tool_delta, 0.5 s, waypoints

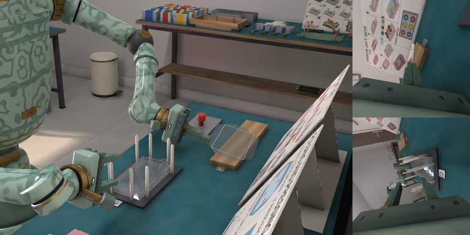R -131 486 798, 44 31 84, -14 95 -27, 49. L 95 531 1048, 89 26 -38, -25 96 9, 0. Base. Camera 583, 1 41 91, 100 -2 0

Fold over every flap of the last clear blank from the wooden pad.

R507393475496504502486 L513425457516506501500 B500500500
